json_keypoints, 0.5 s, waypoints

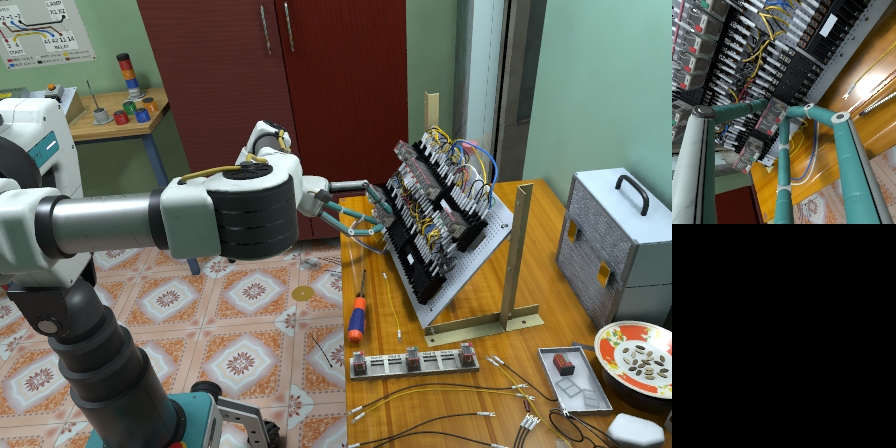R 613 175 87, 81 12 -57, -57 -9 -82, 19, tips 0 -30 200, 7 5 199, -7 5 199. Base. Camera 563 -655 672, -4 82 -57, 99 -2 -11
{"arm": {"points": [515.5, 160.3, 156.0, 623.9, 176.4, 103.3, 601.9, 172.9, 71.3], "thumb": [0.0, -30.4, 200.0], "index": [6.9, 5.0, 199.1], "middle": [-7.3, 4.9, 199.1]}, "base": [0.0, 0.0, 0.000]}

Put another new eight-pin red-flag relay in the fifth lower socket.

{"arm": {"points": [516.2, 160.0, 156.1, 632.2, 177.5, 114.5, 595.0, 171.5, 60.4], "thumb": [0.0, -49.3, 200.0], "index": [17.9, 11.0, 198.1], "middle": [-18.3, 10.9, 198.1]}, "base": [-0.1, 0.0, 0.000]}
